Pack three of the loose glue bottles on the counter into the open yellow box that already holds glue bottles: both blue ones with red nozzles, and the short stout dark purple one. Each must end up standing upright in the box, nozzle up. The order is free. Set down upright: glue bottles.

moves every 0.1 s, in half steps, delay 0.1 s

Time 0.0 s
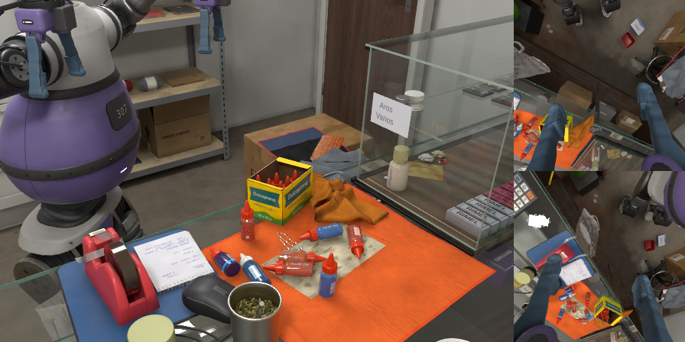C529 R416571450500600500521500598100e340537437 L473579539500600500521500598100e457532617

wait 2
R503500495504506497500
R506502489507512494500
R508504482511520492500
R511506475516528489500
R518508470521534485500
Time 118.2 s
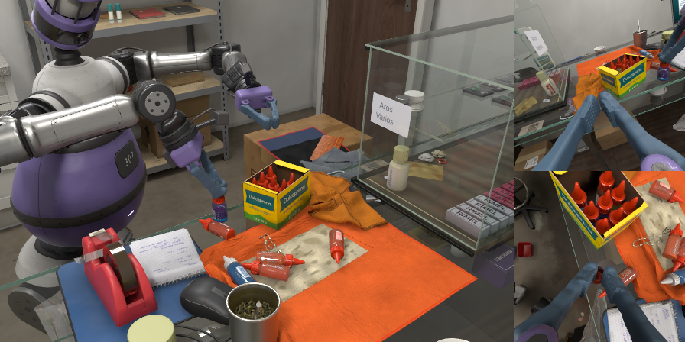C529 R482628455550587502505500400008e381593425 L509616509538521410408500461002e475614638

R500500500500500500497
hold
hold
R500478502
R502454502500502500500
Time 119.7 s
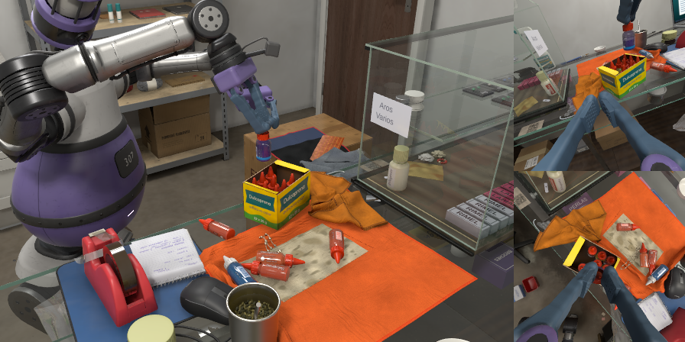C529 R506598464546586480461500408008e405571448 L508616509539521410408500461002e475614638

R544524515498532498500
R527530511500528498500
R513520503500516498500
hold
hold
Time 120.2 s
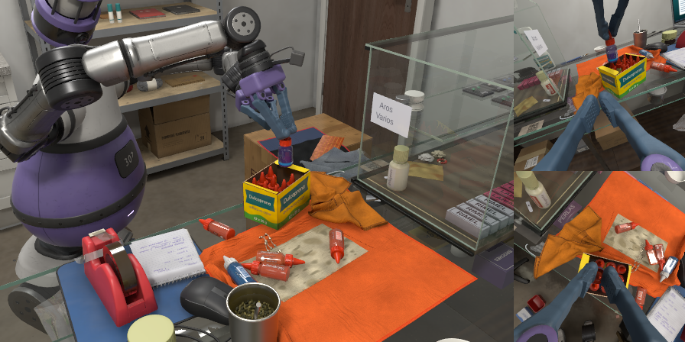C529 R515603467541586470441500419008e417571459 L509616509538521410408500461002e475614638

hold
hold
R498512500
R496524503500500502500
R498530502 L500500500
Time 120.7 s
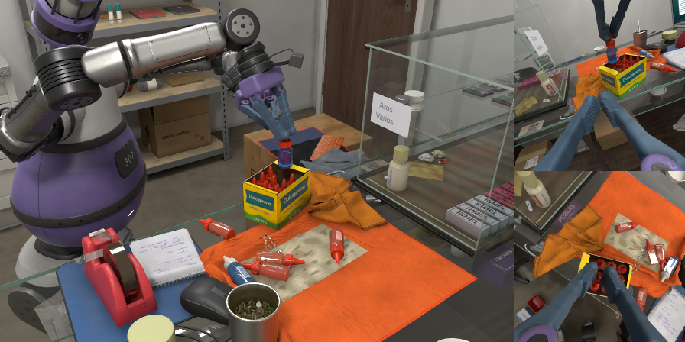C529 R514605467541586470441500419008e417572459 L508616509538521410408500461002e475614638

R500532502
R500532500
R500530498e499502496
R500518498
hold
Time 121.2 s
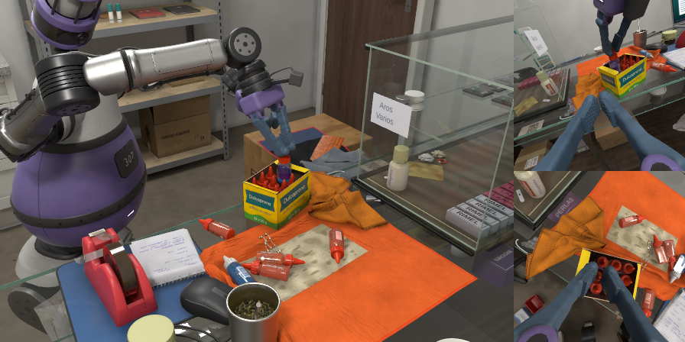C529 R515613467541586470441499419008e417573457 L509616509538521410408500461002e474614638

R500500500
hold
R500502500
R500516500
R500530498
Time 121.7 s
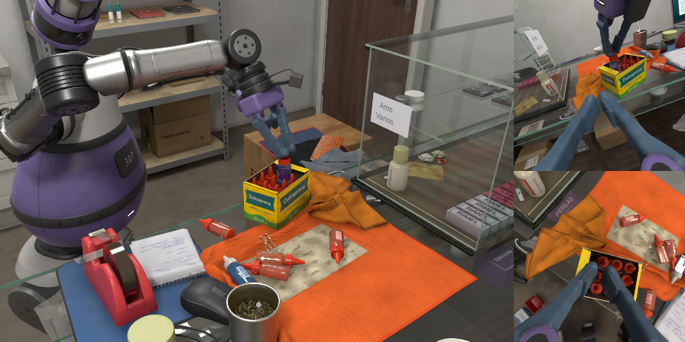C529 R514614467541586470441499419008e417573457 L509616510538521410408500461002e474614638

R499538496
R500536498
R500530500
R500526500
R500524498
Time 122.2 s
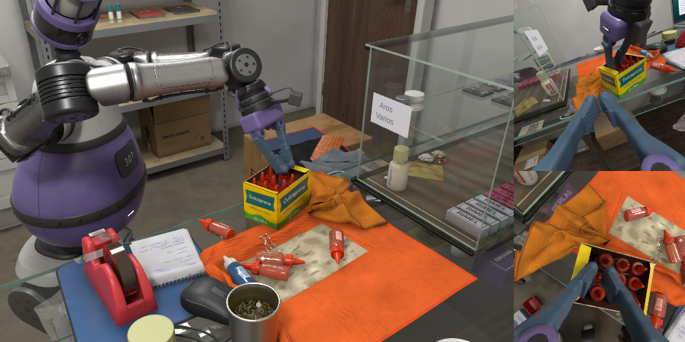C529 R514623467541586470441499419008e417576455 L509616510538521410408500461002e474614638

R500518500
R500508500
R500502500
hold
hold
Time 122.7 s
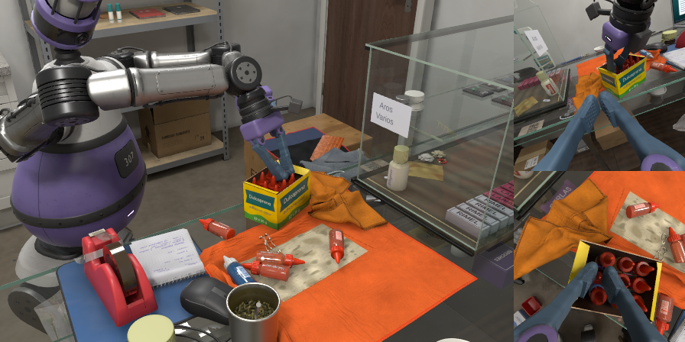C529 R514626467541586470441499419008e418578454 L509616509538521410408500461002e474614638

R500500500500500500507
hold
hold
hold
hold
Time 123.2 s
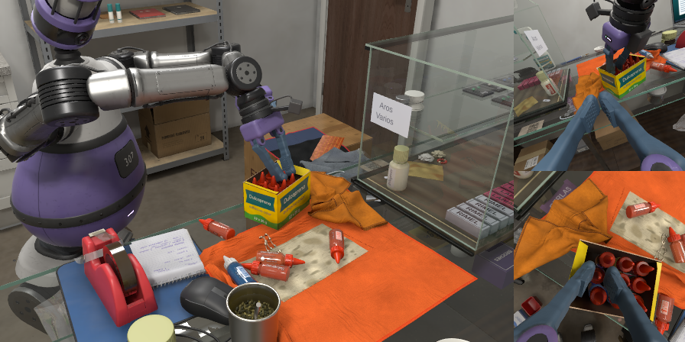C529 R514626467541586470441499419015e418578454 L509616509538521410408500461002e475614638

hold
R500490500
R498474500
R496456503
R493446506
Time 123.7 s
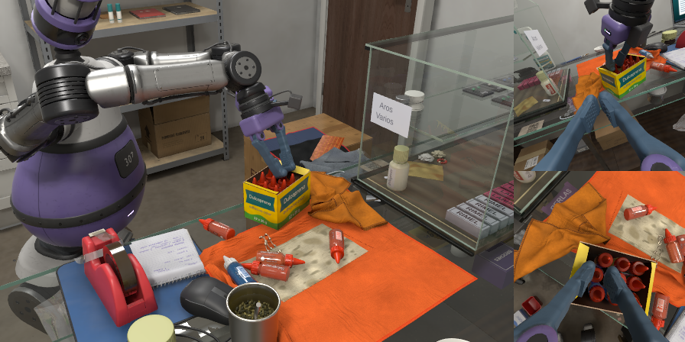C529 R514622467541586470441499419015e417577454 L509616509538521410408500461002e475614638

R493456506
R496478503
hold
hold
hold
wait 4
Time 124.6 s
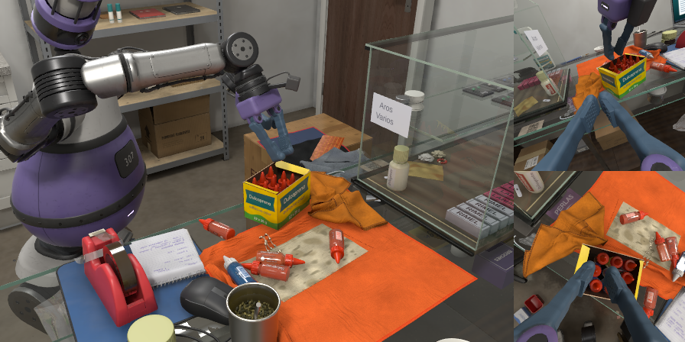C529 R513615468541586470441499419015e416574455 L509616509538521410408500461002e474614638

R494468499500500500519
R485436497498500498500
R461424490494502493500
R439432480491502488500e433464473
R419458472489502486500
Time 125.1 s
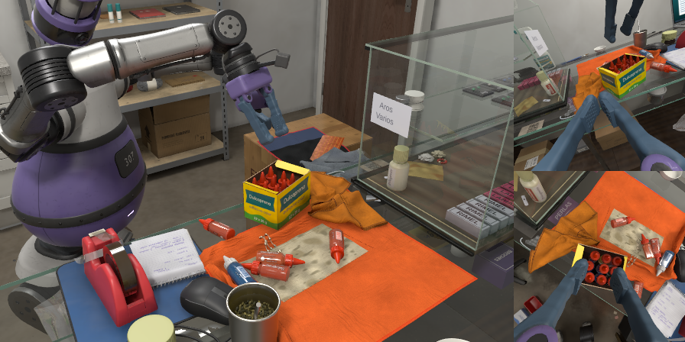C529 R507602466544584467441499420034e412570455 L509616510538521410408500461002e475614638

R406486469489502486500
R405514465489502486500 L500500500
R411538463491502486500e420540429
R421560463491504488500e435560432
R433572463491504488500
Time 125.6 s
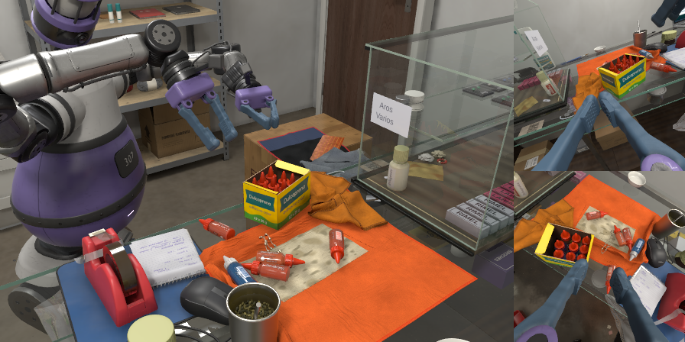C529 R482604457555572458439500421034e387571438 L508616510538521410408500461002e474614638

R452584467492502489500e459570451
R472588471492502489500e477572460
R489584476492502493500
R502570481495502497500
R504540491
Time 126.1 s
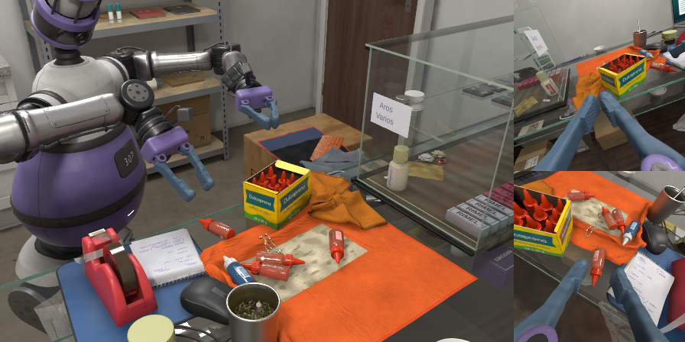C529 R473626449560564452438500422034e377589426 L508616509538521410408500461002e475614638

hold
R500500500500500500500
hold
R502504500
R507520492
R514536487e509524494
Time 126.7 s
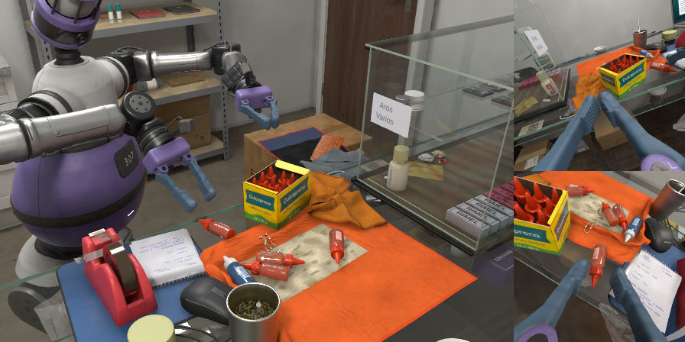C529 R474630448561563451437500422034e378592425 L508616510538521410408500461002e475614638

R518538486e511526494
R516534489502500500500e510516498
R512528491
R509522492500500500500
R505512495
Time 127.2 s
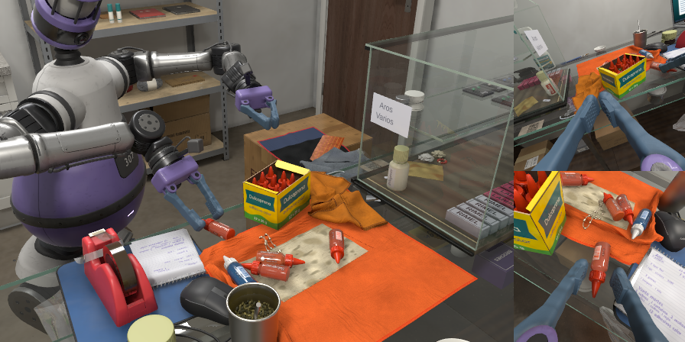C529 R478639445560563452437501422034e380596424 L508616510538521410408500461002e475614638

hold
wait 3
R500500500500500500481
hold
hold
hold
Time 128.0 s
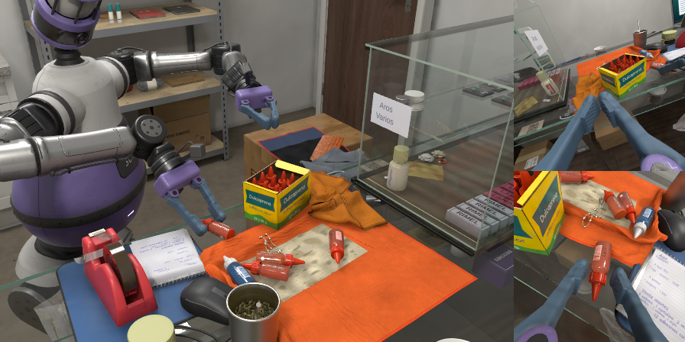C529 R478640444560563452437500422034e381597424 L508616510538521410408500461002e475614638

hold
hold
hold
R500500500500500500490
hold
